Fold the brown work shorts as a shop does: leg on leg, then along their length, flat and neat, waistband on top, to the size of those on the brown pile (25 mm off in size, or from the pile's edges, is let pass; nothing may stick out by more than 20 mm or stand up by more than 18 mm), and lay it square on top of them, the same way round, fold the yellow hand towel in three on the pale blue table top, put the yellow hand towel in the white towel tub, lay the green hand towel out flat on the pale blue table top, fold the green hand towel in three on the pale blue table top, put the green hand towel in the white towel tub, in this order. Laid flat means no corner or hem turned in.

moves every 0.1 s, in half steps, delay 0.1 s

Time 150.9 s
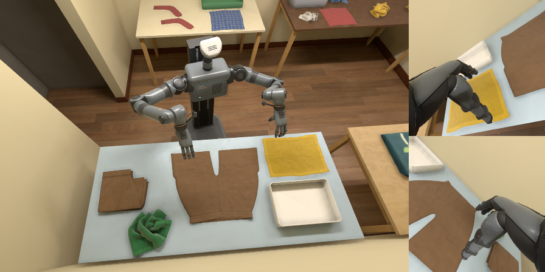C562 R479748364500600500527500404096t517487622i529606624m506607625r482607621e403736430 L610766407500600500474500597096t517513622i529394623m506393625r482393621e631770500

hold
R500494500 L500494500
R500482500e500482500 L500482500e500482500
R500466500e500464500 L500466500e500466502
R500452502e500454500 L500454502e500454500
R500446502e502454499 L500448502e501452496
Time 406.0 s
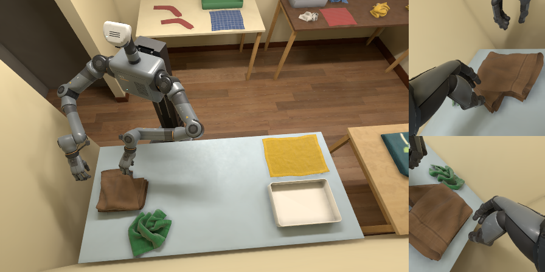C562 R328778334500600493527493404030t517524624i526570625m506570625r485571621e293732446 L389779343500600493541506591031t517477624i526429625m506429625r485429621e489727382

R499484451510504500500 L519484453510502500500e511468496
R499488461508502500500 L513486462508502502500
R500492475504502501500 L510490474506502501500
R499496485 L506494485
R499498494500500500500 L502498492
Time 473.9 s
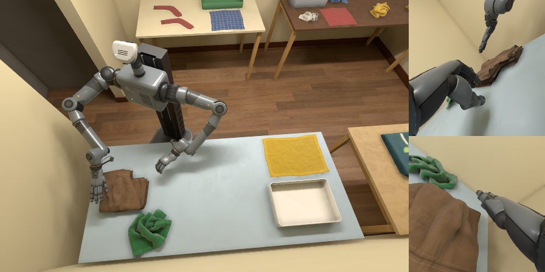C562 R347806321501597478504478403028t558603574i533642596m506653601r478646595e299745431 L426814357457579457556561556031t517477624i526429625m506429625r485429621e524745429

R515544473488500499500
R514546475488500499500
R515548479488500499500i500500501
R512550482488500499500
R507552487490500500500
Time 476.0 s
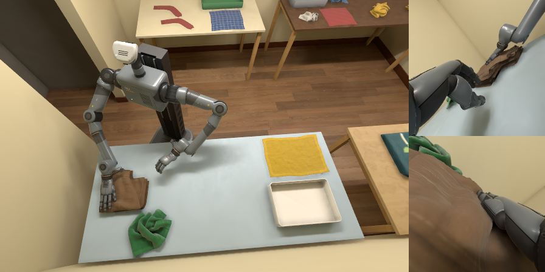C562 R348835313501593464504464407029t558603574i533644596m506653601r478646595e315771432 L426814357457579457556561556031t517477624i526429625m506429625r485429621e524745429

R480504499
R480504499502500499500i500498502
R480504499e493488496
R482502498i500499501
R488502499i500499500
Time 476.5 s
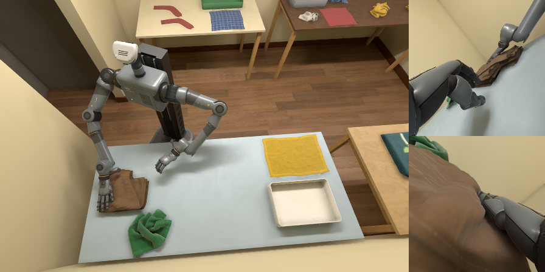C562 R343835313502593465504464407028t558603574i533642597m506653601r478646595e313769432 L426814357457579457556561556031t517477624i526429625m506429625r485429621e524745429

R492502500
hold
hold
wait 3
R500502500i500501500
R500506500502500500500
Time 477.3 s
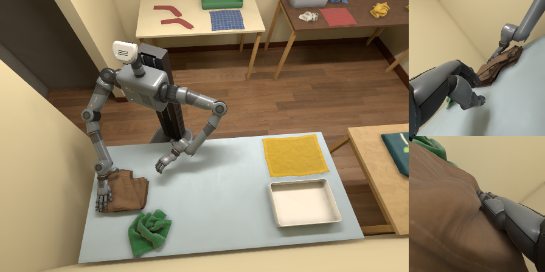C562 R342835313502594465504465407028t558603574i533642596m506653601r478646595e313769432 L426814357457579457556561556031t517477624i526429625m506429625r485429621e524745429

R500508502504500501500
R500508502i500499501
R500510500504500501500t500501499m500500501
R500510500
Ri500498502
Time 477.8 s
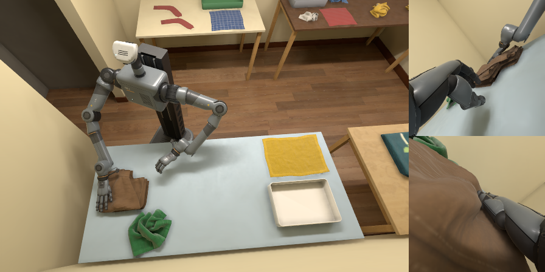C562 R342836313502594466504466406029t558604573i533644595m506655600r478646595e314768432 L426814358457579457556561556031t517477624i526429625m506429625r485429621e524745429

R500508502m500499501
Rt500499500
Ri500498503
R500506500t500499501m500497503
R500498500504500501500m500497504
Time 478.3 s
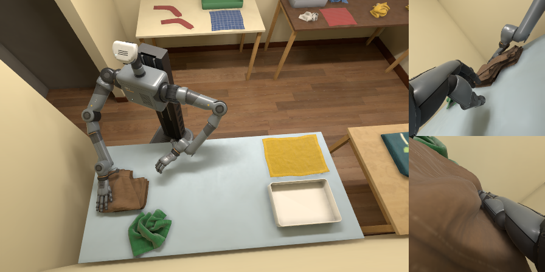C562 R342837313502594466504466406030t558603573i533644595m506655599r478646595e313769432 L426814358457579457556561556031t517477624i526429625m506429625r485429621e524745429

R500486500i499497503m500497504
R500466502506500501500m500497503
R498446501508500500500m500499501
R497430503510500500500i500500499
R499422506510500500500i500502498m500502498e469414483
